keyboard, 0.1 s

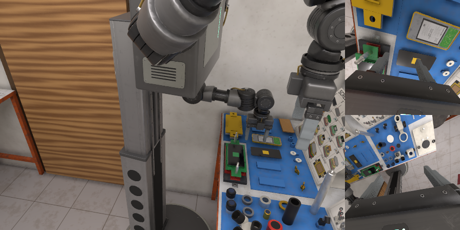R 273 295 431, 0 100 0, -34 0 -94, 110. L 400 707 938, 0 100 0, 98 0 -19, 71. Base. Camera 775, 0 53 85, 100 -1 0

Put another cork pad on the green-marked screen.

L> d18 f2 w16
